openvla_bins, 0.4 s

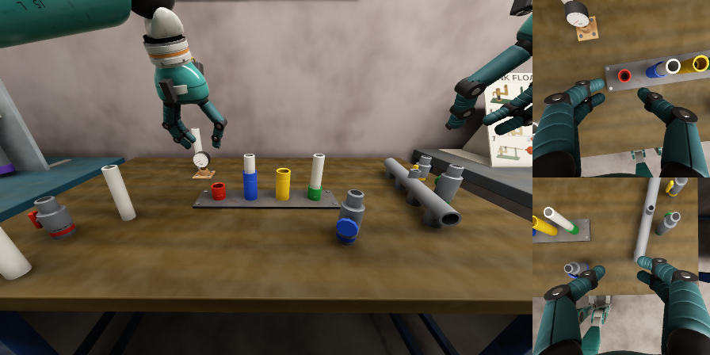R 308 -83 258, -1 64 77, 100 0 1, 44, tips 0 -31 145, 12 30 146, -12 30 147. L -140 -80 390, 5 69 73, 98 11 -17, 46, tips 0 32 146, 12 -31 147, -12 -31 147. Base. Head 0 25. Camera 263, 0 -91 -42

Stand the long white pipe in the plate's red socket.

128 128 128 128 128 128 90 128 128 128 128 128 128 128 128 128 60 130 108 132 96 110 93 128 128 128 128 128 128 128 128 128 128 128 128 128 128
